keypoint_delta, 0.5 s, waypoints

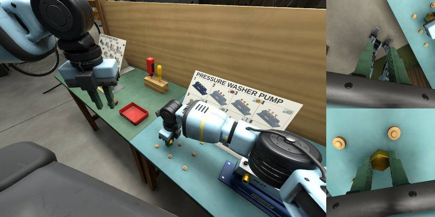R 33 529 330, 0 100 0, 60 0 80, 26. L -166 231 268, 0 100 -1, 100 0 9, 24. Base. Camera 545, 0 68 73, 100 0 0

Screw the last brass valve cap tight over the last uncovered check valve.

R532425477519500506487500496 B500500500
